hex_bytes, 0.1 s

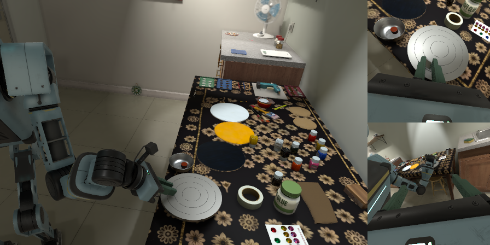R -632 286 304, 94 17 29, 28 13 -95, 110. L -7 532 518, 68 64 35, 44 2 -90, 15. Camera 595, 3 51 86, 100 -6 0

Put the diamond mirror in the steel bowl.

80080080080080080000089F7797E98117BA7ECE99
